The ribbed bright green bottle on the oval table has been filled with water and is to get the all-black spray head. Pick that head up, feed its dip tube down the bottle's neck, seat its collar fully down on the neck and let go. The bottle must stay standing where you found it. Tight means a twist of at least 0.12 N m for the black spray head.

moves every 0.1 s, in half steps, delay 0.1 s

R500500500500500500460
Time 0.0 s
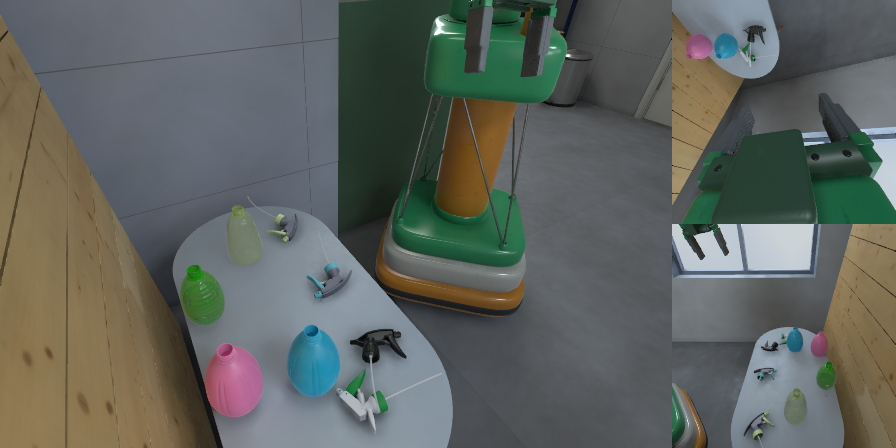C537 R558536383498594466592515536094e571413435

R492512501500500500460
R480530499500500497460
R470548499495502491467
R464560497491506485500
R464560497487506482500
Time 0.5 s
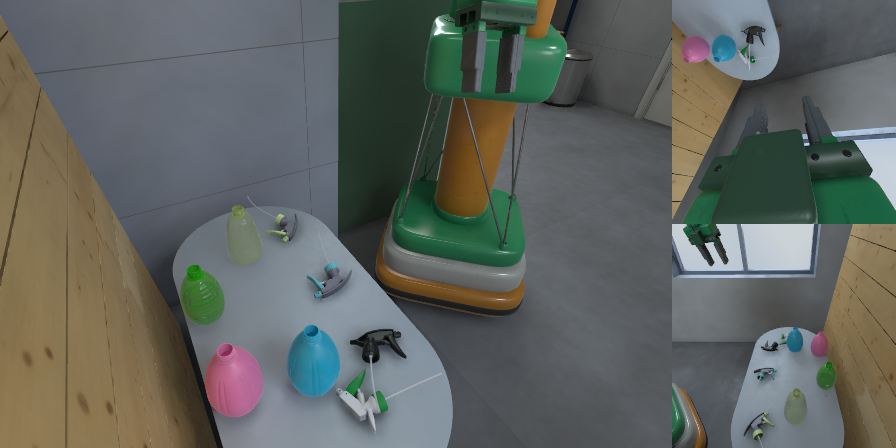C537 R552546382503593463593511534047e553421434

R467556497485508478500
R471550495484510475500
R474550494484510475500
R475552496483510474500
R475550496484510472500
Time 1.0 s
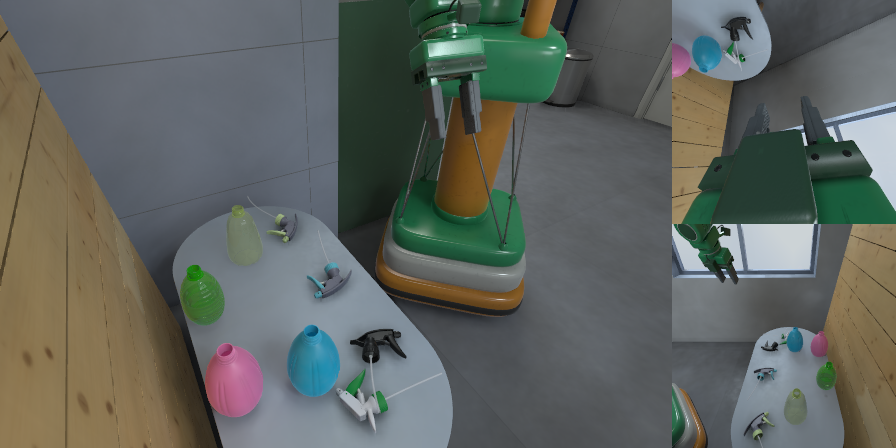C537 R544561381519584449596493526047e517447448

R474552494484512472500
R472554493484512472500
R475550496487512477500
R480536497491510485500
R488526498495506491500
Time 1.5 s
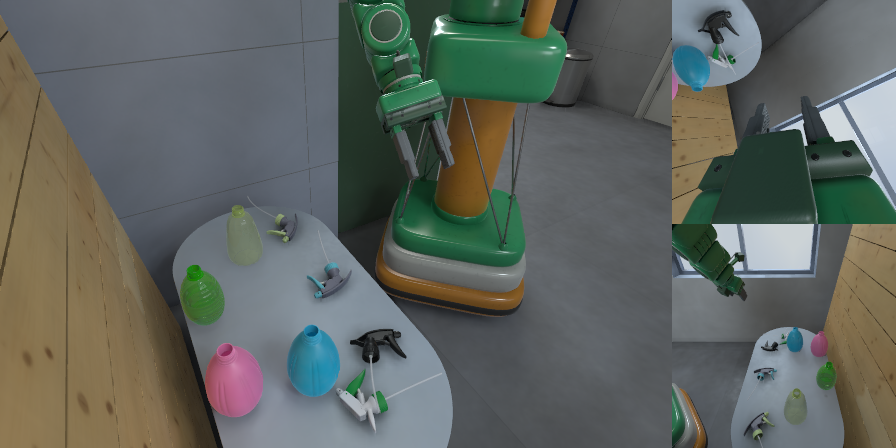C537 R538574379531571437595474518047e501476464

R491524498495504493500
R488526498495506493500e493532505
R485528496495508493500e491526495
R481532495494508495500e491530493
R477542494492510497500e493540492
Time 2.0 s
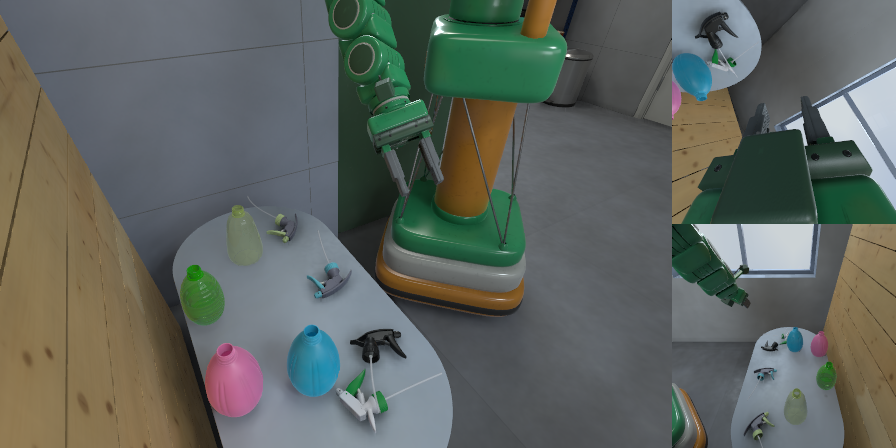C537 R535582379532566432594469514047e499485465

R472556493494512498500e496550489
R471566492495514503500e500554484
R472568490495516509500e505554481
R469570494496516512500e509554479
R469574491496516518500e516558474
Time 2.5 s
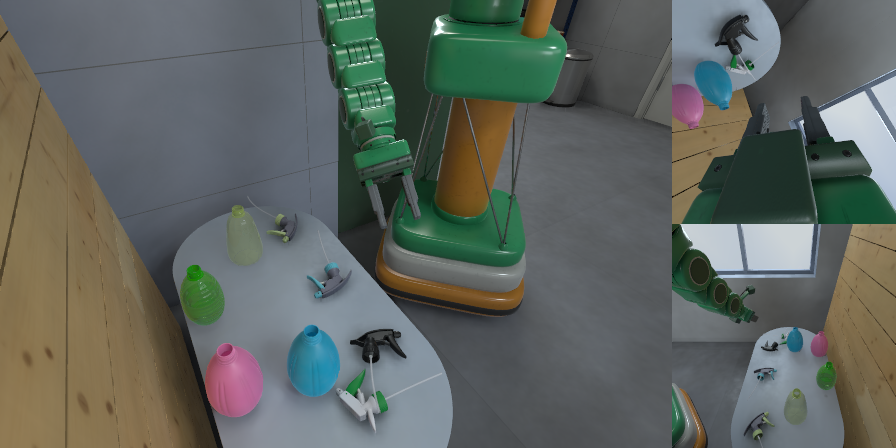C537 R527599377520564426596473503047e499499459

R467588489497516523500e527568463
R466594488496516528500e532572446
R467600489498514529500e535572423
R472596483499510527500e542570411
R485584480501506518500e544564415
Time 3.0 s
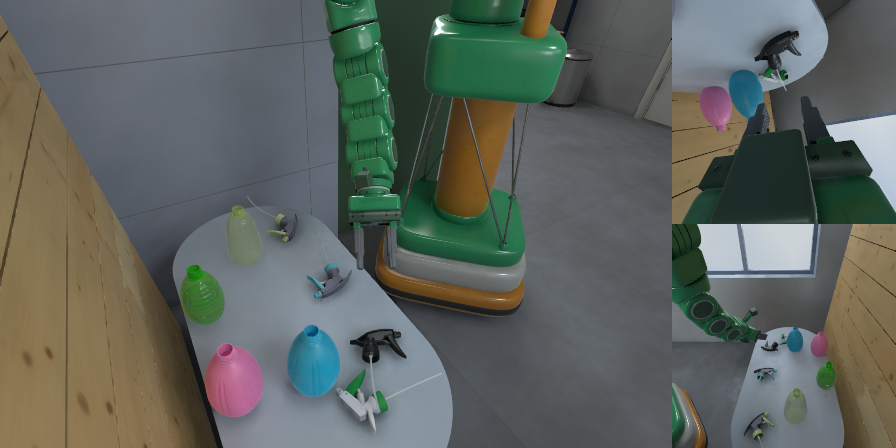C537 R518625373497564423600496492047e507517441

R494566482501504511500e541552433
R497542482
R502526488500500503500
R504512495
hold
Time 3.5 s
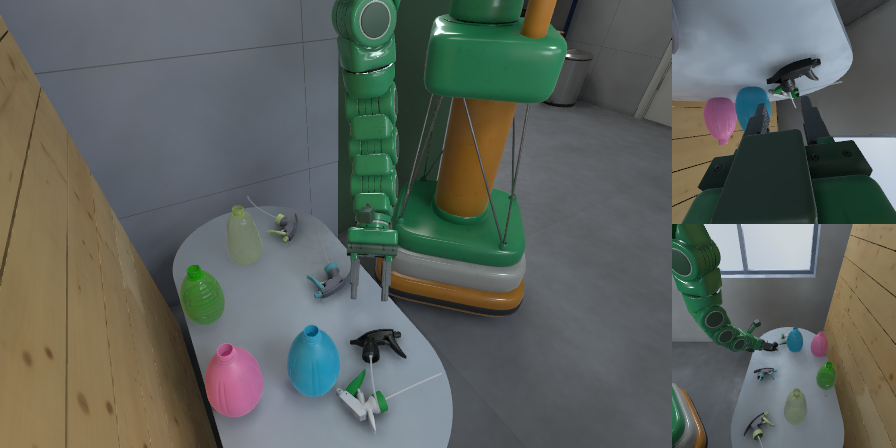C537 R517636370492564424600502491047e513526430

hold
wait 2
R501500496
R501506486
R503512474
R503526454500502500500
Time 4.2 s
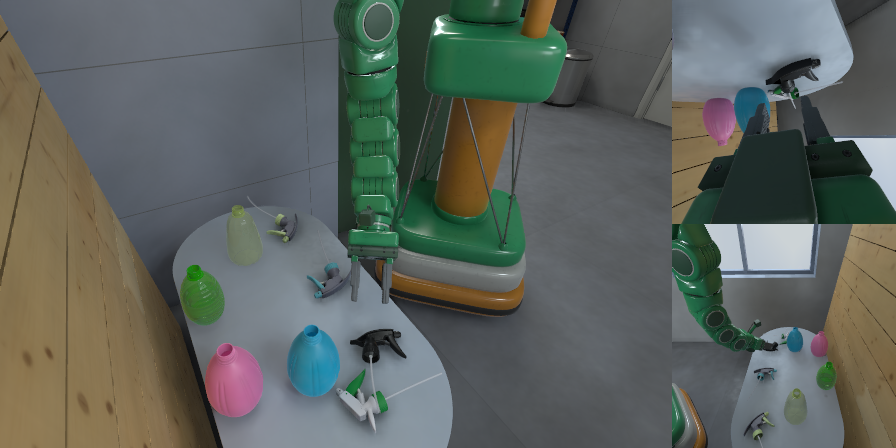C537 R517637368492564424600501491047e516527426

R502538440
R500544439
R500542446
R500532454
R501526473
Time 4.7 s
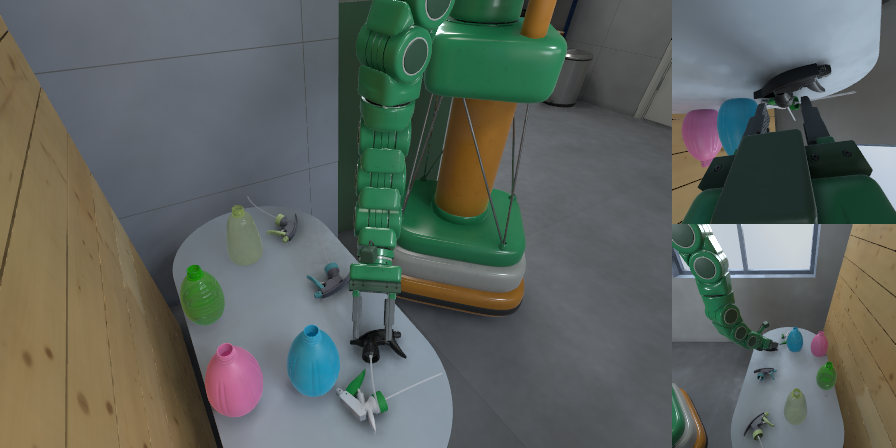C537 R517648353492564424600501491047e527537410

R498516483
R499508489
R499504494500500500500
hold
hold
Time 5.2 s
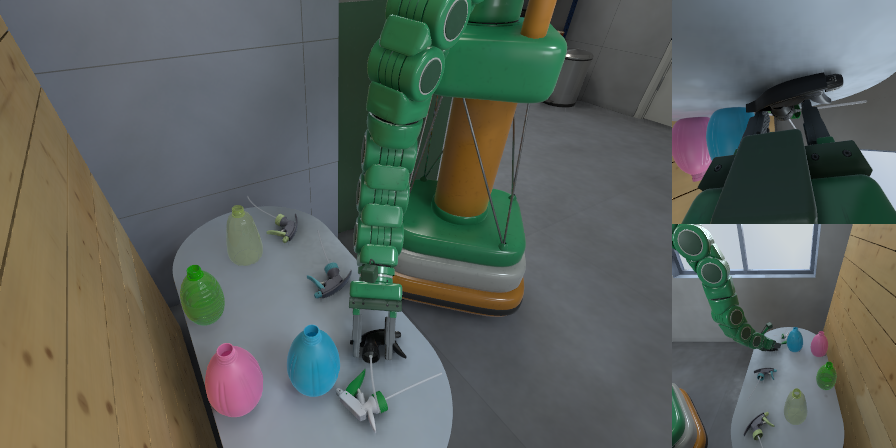C537 R517651349492564424600502490047e529540407

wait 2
R500500500500500500460
R500500500500500500460
R500500500500500500460
R502500501500500500468
hold
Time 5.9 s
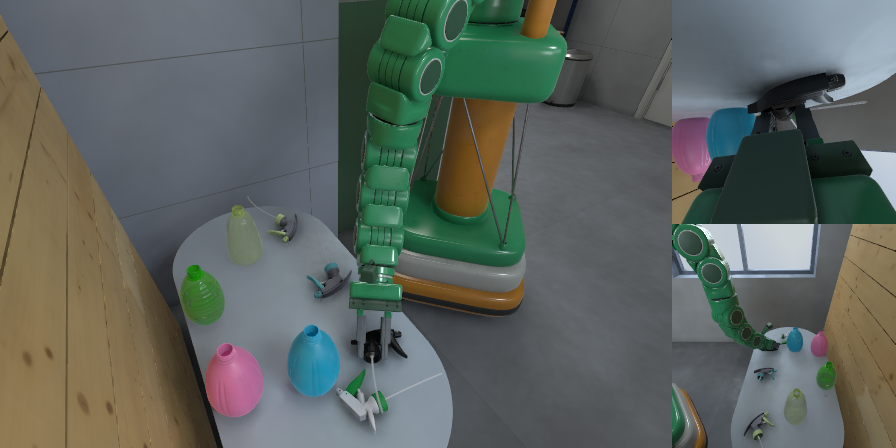C537 R517651349492564424600502490031e529540407

R500500500
R500494500
R500484500
R497468500
R494450501
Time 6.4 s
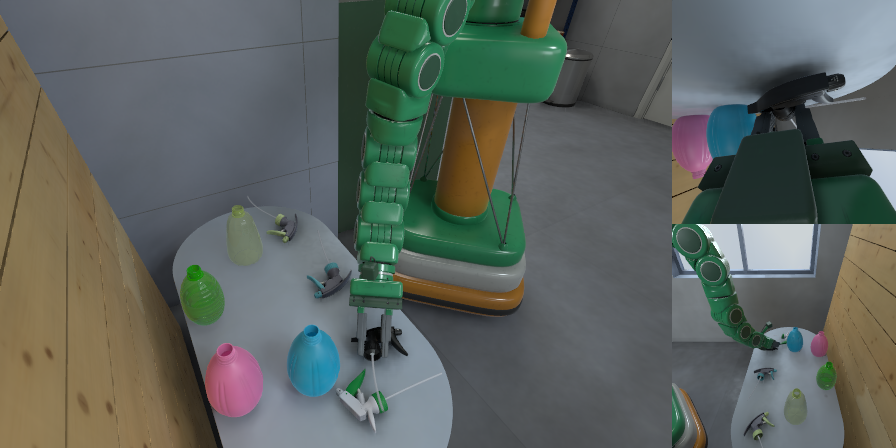C537 R517647350491564424599502490031e528537408

R492432504502498501500
R484416508503496502500
R477406510509488505500
R470410512518478512500
R466414514525470517500
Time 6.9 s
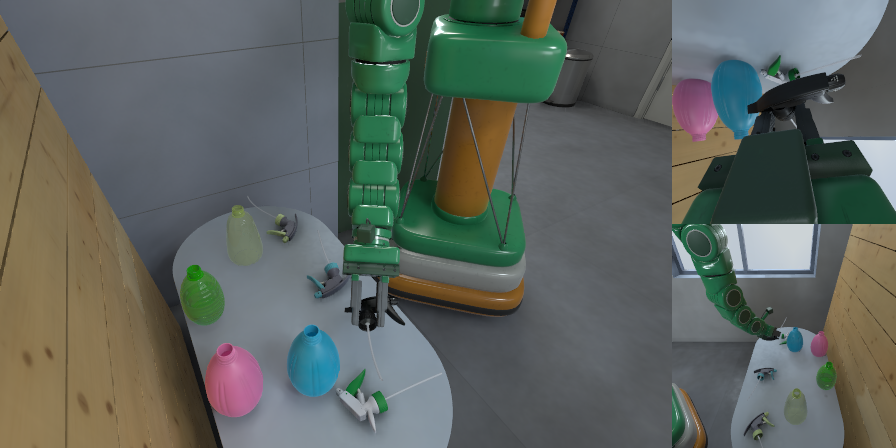C537 R512626352494569428600507499031e517513416

R464422517528462522500
R464432520531458525500
R465444518528462522500e481414485
R468458518523468519500e490434484
R469462514518472516500e495446481
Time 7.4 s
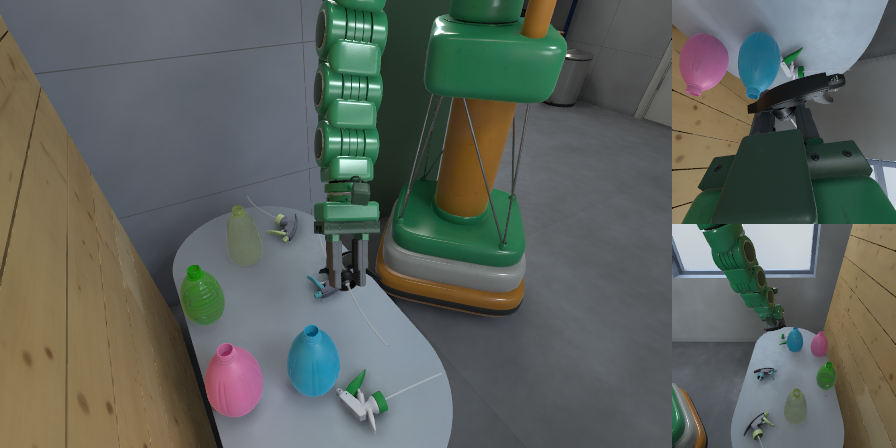C537 R504609356501584446591522536031e510488415

R472468513516472515500e502452478
R473470514515472517500
R472468516515472520500
R467464519515468522500e517456485
R460462522519462528500e516458492
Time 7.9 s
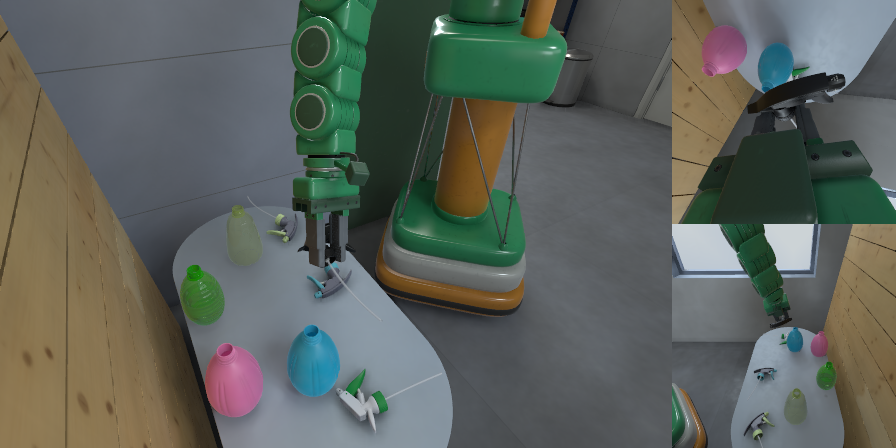C537 R495600361499591459573529562031e512476411

R446456526520454539500e522456495
R438454530521448547500e528458497
R435458533522448553500e539466495
R434464532521450557500
R441470530519456553500
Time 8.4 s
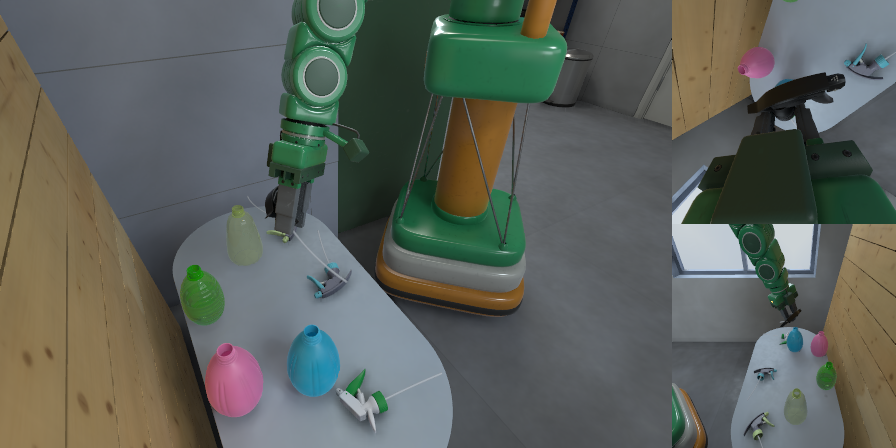C537 R479588368474592471521535591031e520466410

R446474526517462549500
R450482527517466546500
R449488529517466546500
R440490534519464551500e539542505
R426490538519462556500e515546510
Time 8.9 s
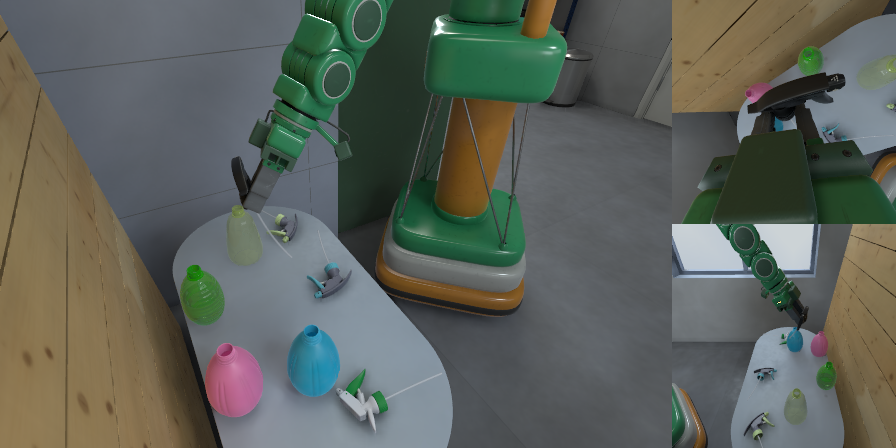C537 R463582375446579470475518595031e531471410

R424494541517470546500e490542515
R430498536512482533500
R448502527506492518500
R468502518501498508500
R485500509500500503500
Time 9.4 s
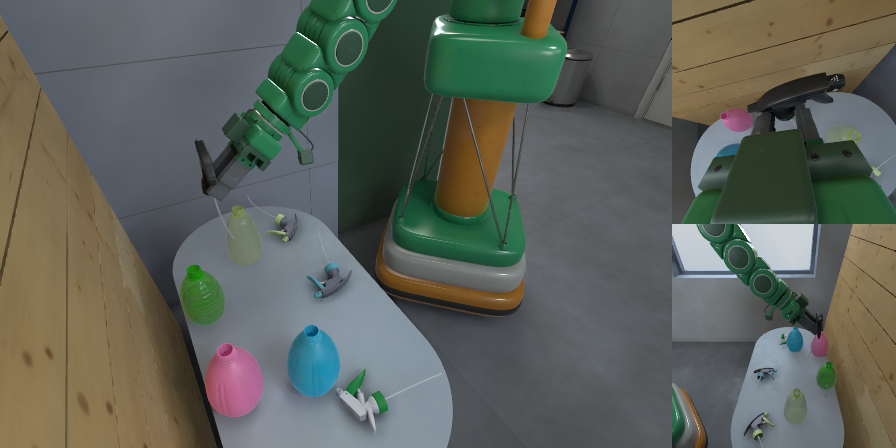C537 R448582383432566468457500590031e526478414

R495500503
hold
hold
R492498494498500503500
R487498487495500509500
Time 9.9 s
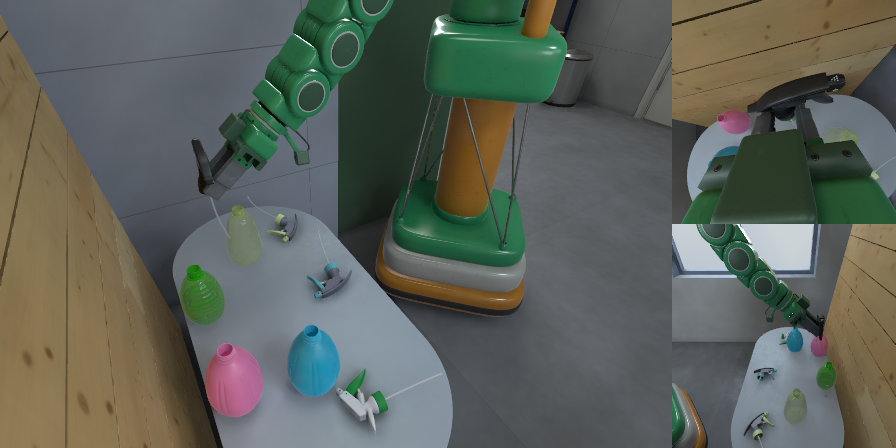C537 R447582383431565467457500590031e525479415

R488498486491500518500
R491498485486500527500
R494504485485500532500
R494510485485500532500
R485516483489500524500
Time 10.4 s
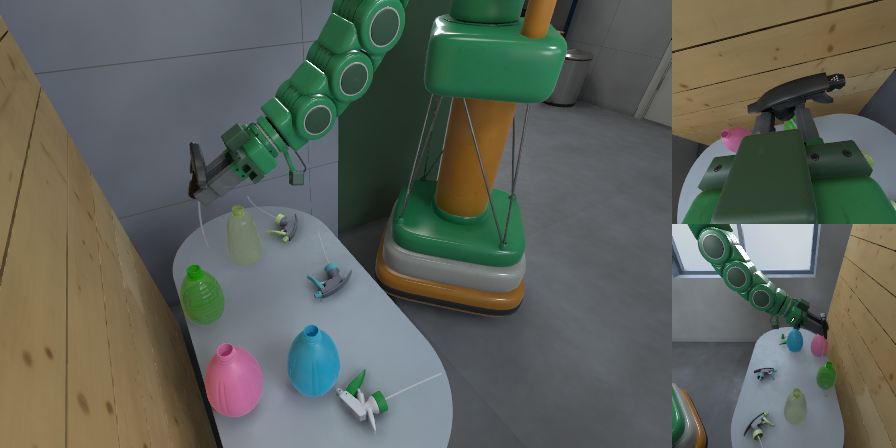C537 R444583379419544462457500590031e527491412

R479522478494500513500
R484528485498500506500
R492526494
R497526500
R499526502
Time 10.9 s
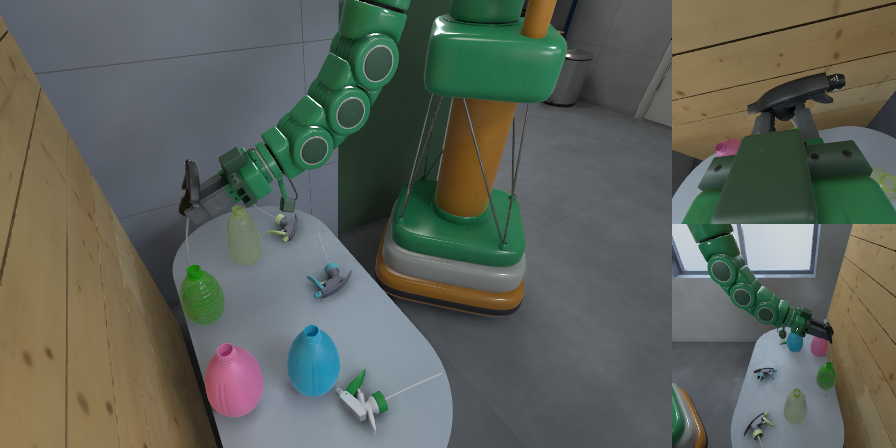C537 R440589376416537461458500591031e521501412

R502528501
R500528503
R496536502
R492546504
R491560505
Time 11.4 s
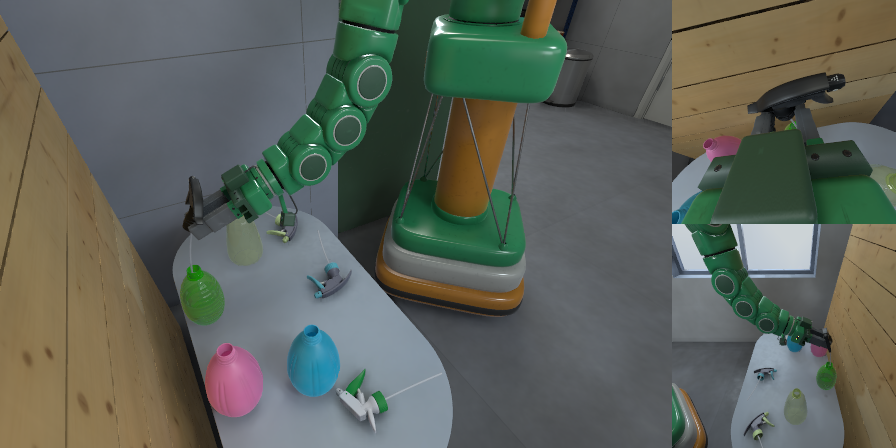C537 R439599376416537461458500591031e516509413

R489568507
R486564504
R486558502
R488542498
R493530499
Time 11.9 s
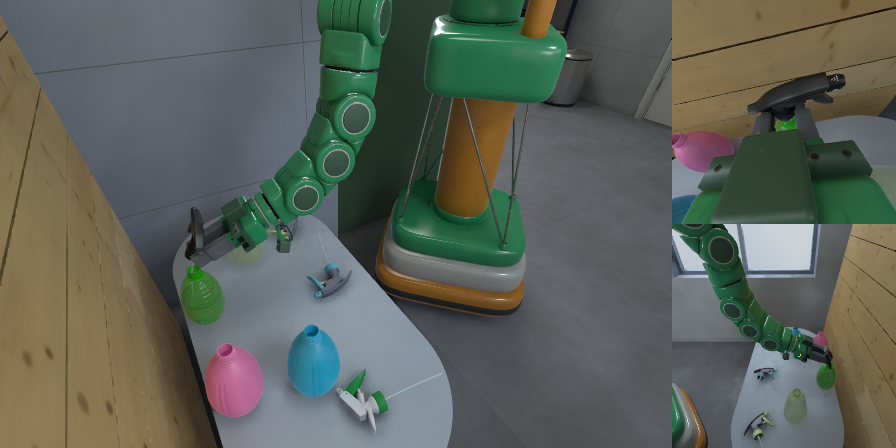C537 R435615377416537461458500591031e508525418

R494520501
R496512499
hold
hold
hold
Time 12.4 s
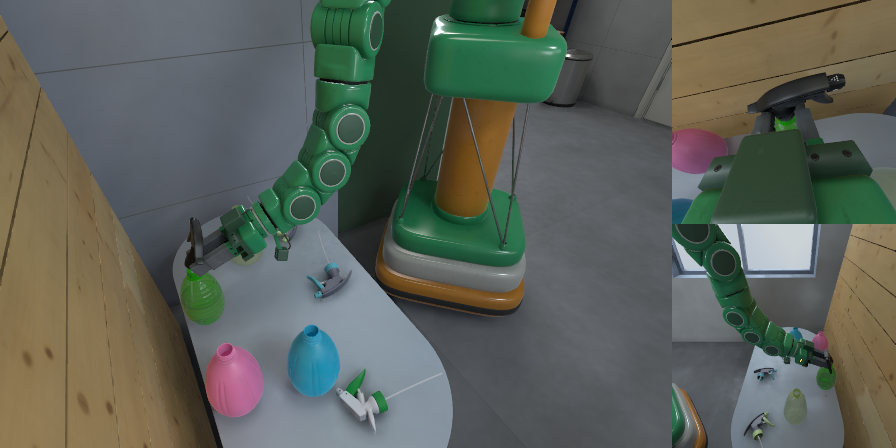C537 R435618377416537461457500590031e506528419

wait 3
R500504500
R502510501498498499500
R502510501
R500508500
R498506499
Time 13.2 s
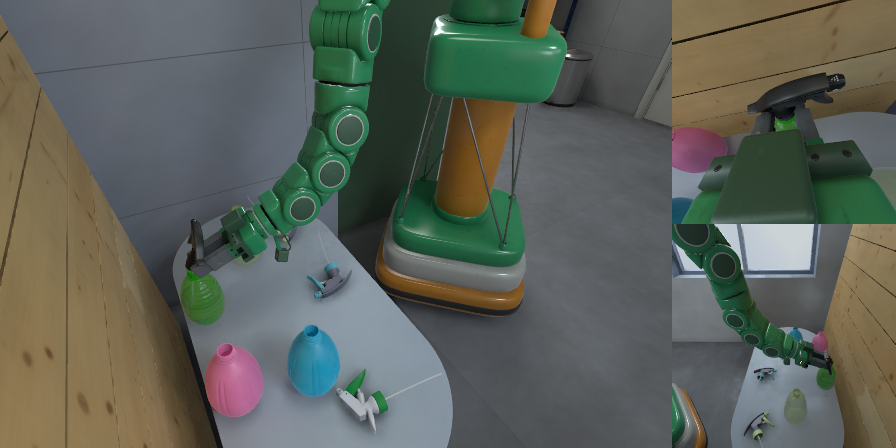C537 R435620377417538460457501590031e505530420

R497502498
R495500496
R495500496
R497502498502500497500
R497502500506500489500
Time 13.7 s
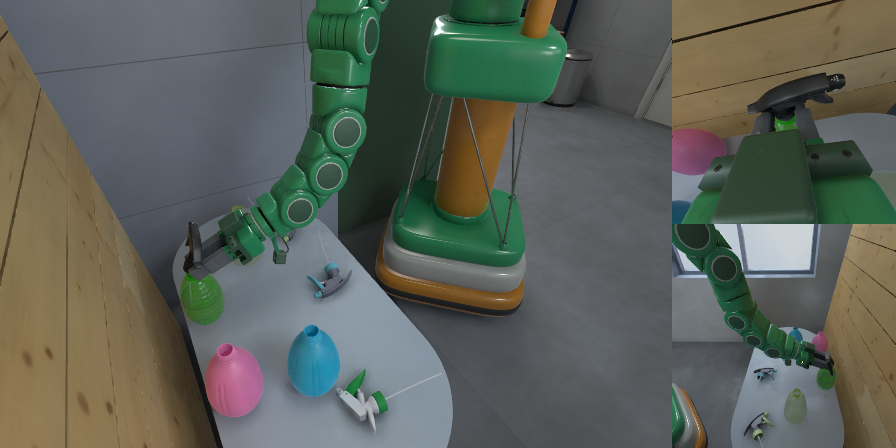C537 R434620376417538460457500590031e504530420

R497502500510500477500
R497502500514500470500
R499502502516500470500
R503504502515500471500
R504504501509500479500
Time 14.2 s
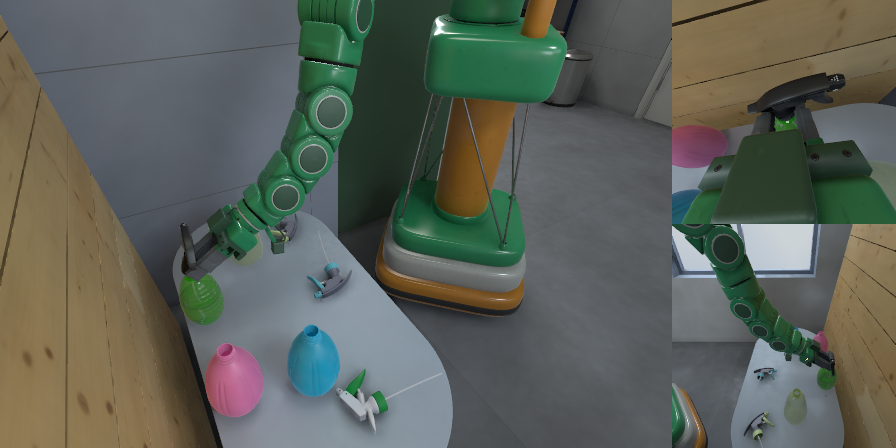C537 R433622376427559465457500590031e500518418

hold
R502500501502500497500
R500500500
hold
hold
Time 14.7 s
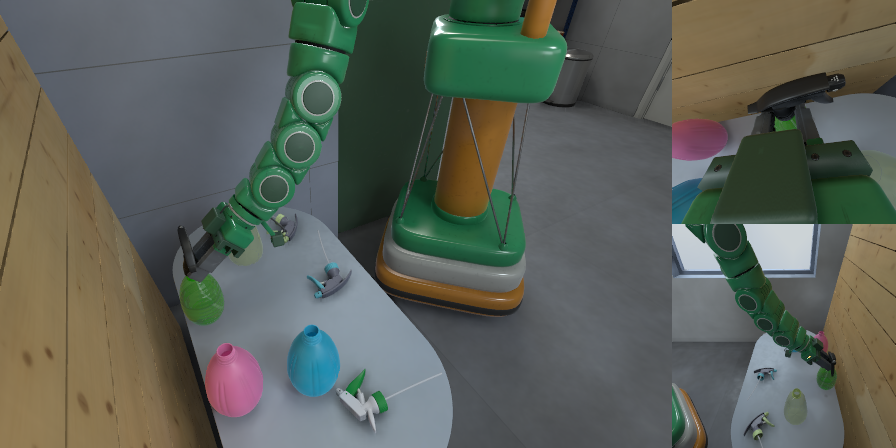C537 R434622376432565467457500590031e499516417

hold
hold
hold
R499498502
hold
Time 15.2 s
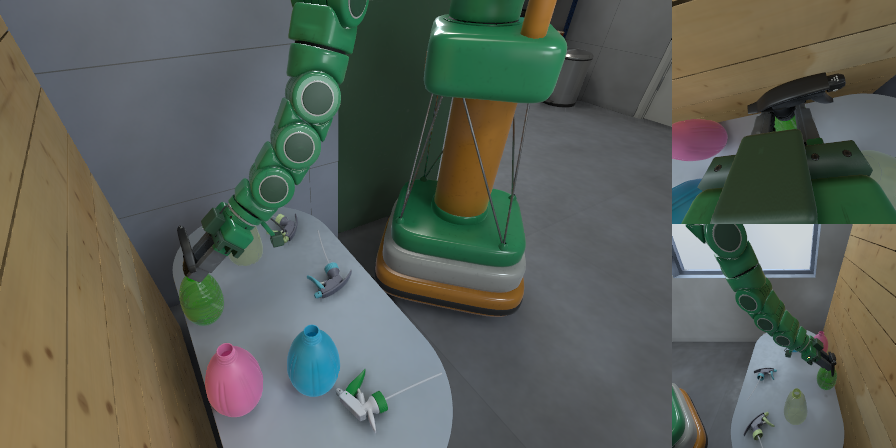C537 R434622376432565467457500590031e499516417

hold
hold
R500504500
R500506500
R499508502
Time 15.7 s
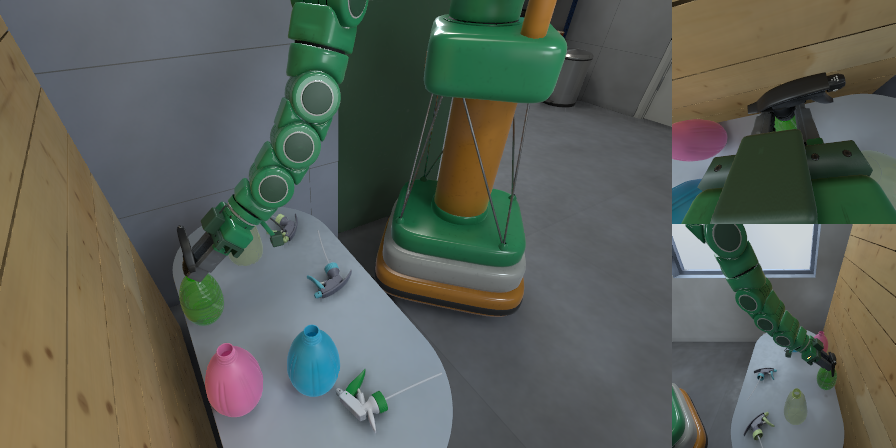C537 R434623377432565467457500590031e499516418

R500510500
R500510500500506500500
R500510500501516498500
R503508500501524498500
R503508500501528498500
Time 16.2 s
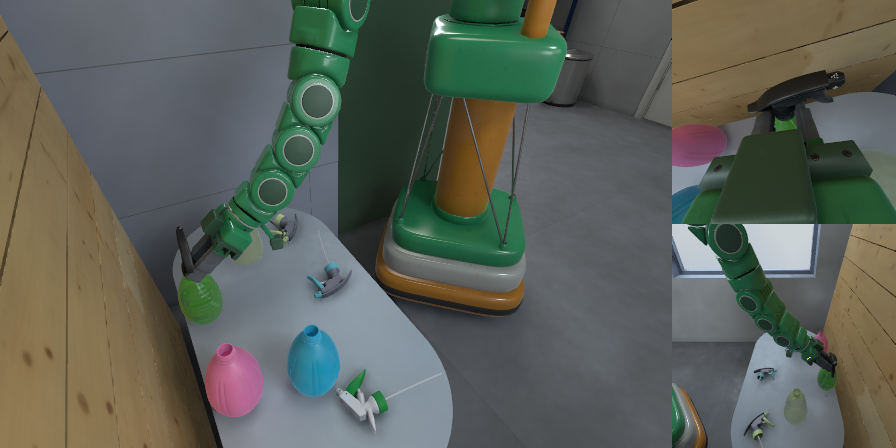C537 R433623377429565473464500593031e501517413

R503508500500528497500
R504508498500524497500
R504504498500514497500
R504502498
hold
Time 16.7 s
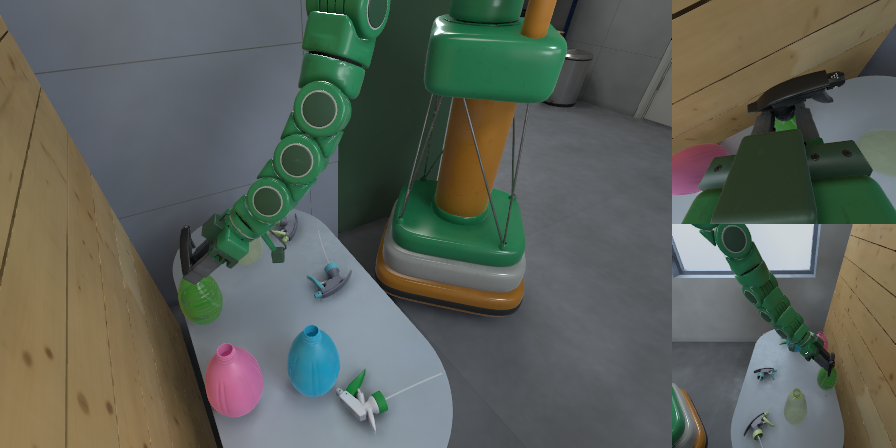C537 R433623377425565487483500599031e506518406

hold
hold
hold
hold
hold
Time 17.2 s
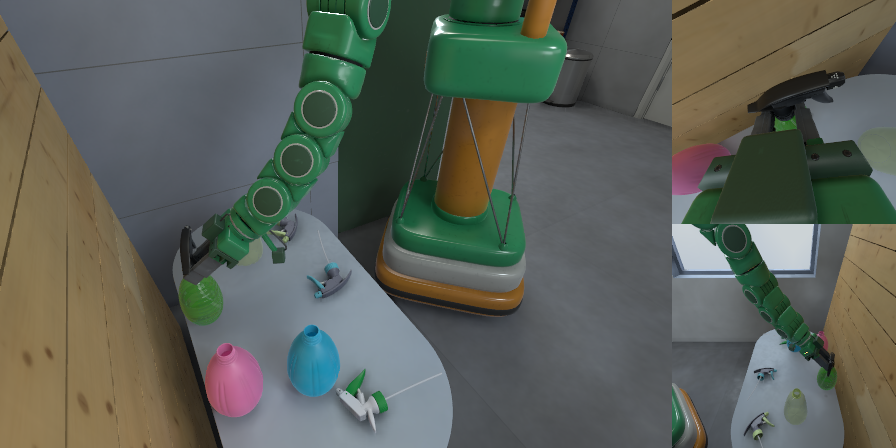C537 R433623377425565487483500599031e506518406

hold
hold
hold
hold
hold
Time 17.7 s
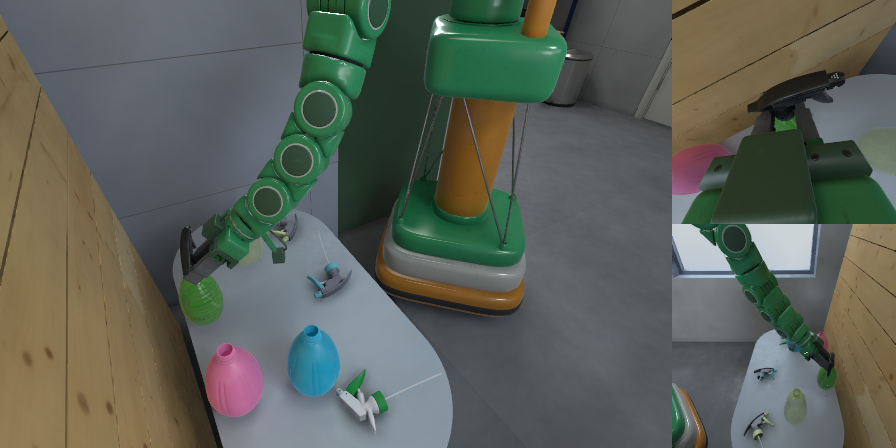C537 R433623377425565487483500599031e506518406

hold
hold
hold
hold
hold
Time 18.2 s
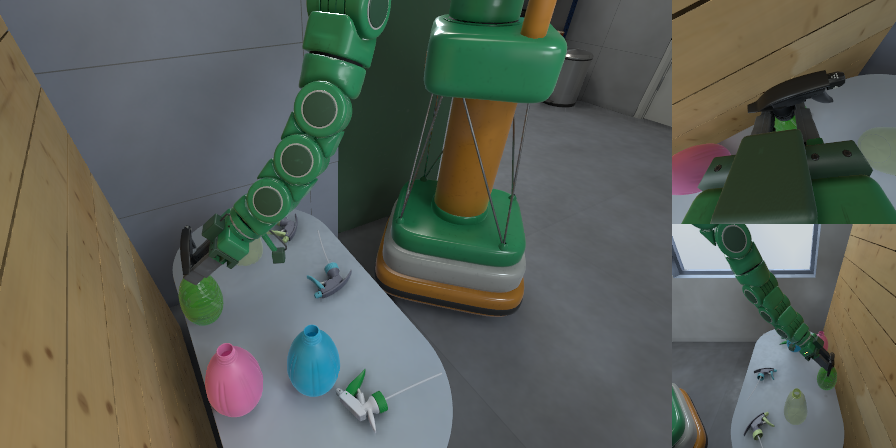C537 R433623377425565487483500599031e506518406

hold
hold
hold
hold
hold
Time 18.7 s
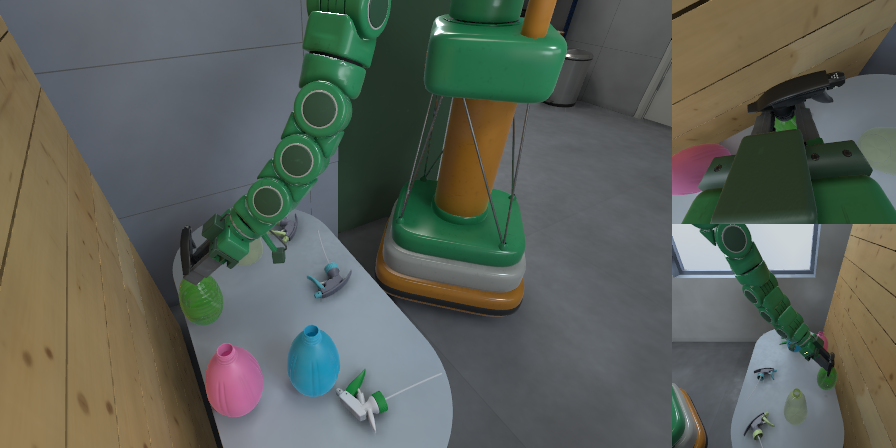C537 R433623377425565487483500599031e506518406

hold
hold
hold
hold
hold
